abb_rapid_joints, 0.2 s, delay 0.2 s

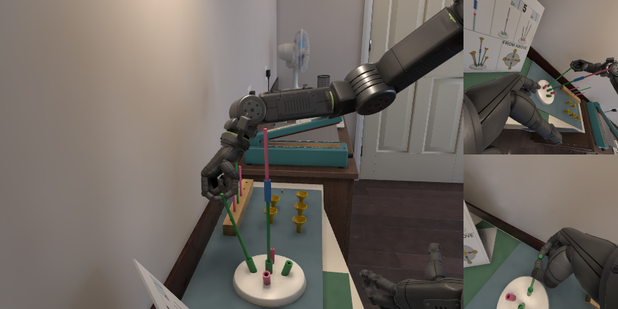R joints 35 33 -28 67 61 -59 28, 609 -245 162, -13 57 -81, 95 -16 -27, 0, tips 15 29 90, 16 45 92, 6 37 55, -8 35 48, -18 34 44. L joints -9 10 -4 106 71 -66 35, 397 50 191, -22 -96 -15, -88 13 45, 81, tips 13 10 103, 18 -89 104, 3 -90 105, -11 -90 102, -24 -88 86. Torso joints 890. Base. Camera 678 455 533, -12 -93 -36, -99 15 -5
T_ROB_R: MoveAbsJ [34.8,32.6,-28.0,66.8,60.6,-58.8,28.1], vmax, fine, tool0;
T_ROB_R: g_MoveTo 0.0;
T_ROB_R: Set_thumb [14.8,29.3,90.0];
T_ROB_R: Set_index [15.8,45.4,91.7];
T_ROB_R: Set_middle [5.7,37.1,54.7];
T_ROB_R: Set_ring [-8.2,35.2,48.5];
T_ROB_R: Set_little [-17.8,34.1,44.2];
T_ROB_L: MoveAbsJ [-9.0,10.2,-3.6,106.3,71.0,-66.3,35.4], vmax, fine, tool0;
T_ROB_L: g_MoveTo 80.6;
T_ROB_L: Set_thumb [12.7,10.3,103.3];
T_ROB_L: Set_index [17.7,-89.0,104.3];
T_ROB_L: Set_middle [3.3,-89.5,105.2];
T_ROB_L: Set_ring [-10.5,-90.1,102.1];
T_ROB_L: Set_little [-23.6,-87.9,85.7];
Set_torso [890.4];
Set_base [0.0,0.0,0.0];

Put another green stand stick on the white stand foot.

T_ROB_R: MoveAbsJ [34.6,32.7,-27.9,67.0,60.6,-58.7,28.1], vmax, fine, tool0;
T_ROB_R: g_MoveTo 5.9;
T_ROB_R: Set_thumb [14.8,23.6,90.0];
T_ROB_R: Set_index [15.3,51.7,91.7];
T_ROB_R: Set_middle [5.6,37.1,55.2];
T_ROB_R: Set_ring [-8.4,34.5,49.1];
T_ROB_R: Set_little [-17.5,34.1,44.1];
